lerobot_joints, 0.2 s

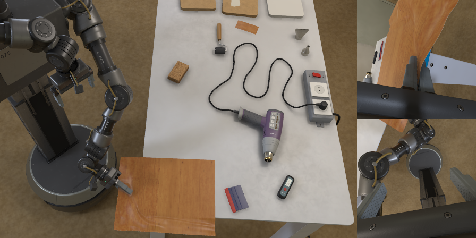R joints 153 -6 -119 104 -35 52 -150, 385 36 482, 0 0 -100, 0 -100 0, 110. L joints 56 -5 -122 60 -2 -85 52, 614 32 3, 89 28 -35, -27 -28 -92, 2. Torso joints 919. Camera 1094 -223 1543, -34 37 -87, 68 74 5
{"right_j1.pos": 153.2, "right_j2.pos": -5.9, "right_j3.pos": -119.1, "right_j4.pos": 104.0, "right_j5.pos": -34.7, "right_j6.pos": 52.1, "right_j7.pos": -149.9, "right_grip.pos": 100, "left_j1.pos": 55.7, "left_j2.pos": -4.7, "left_j3.pos": -121.7, "left_j4.pos": 60.4, "left_j5.pos": -1.8, "left_j6.pos": -84.9, "left_j7.pos": 51.5, "left_grip.pos": 2, "t1.pos": 918.9}

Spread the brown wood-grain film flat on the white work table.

{"right_j1.pos": 153.2, "right_j2.pos": -5.9, "right_j3.pos": -119.1, "right_j4.pos": 104.1, "right_j5.pos": -34.7, "right_j6.pos": 52.1, "right_j7.pos": -149.9, "right_grip.pos": 100, "left_j1.pos": 55.7, "left_j2.pos": -4.7, "left_j3.pos": -121.7, "left_j4.pos": 60.5, "left_j5.pos": -1.8, "left_j6.pos": -84.9, "left_j7.pos": 51.5, "left_grip.pos": 0, "t1.pos": 918.9}
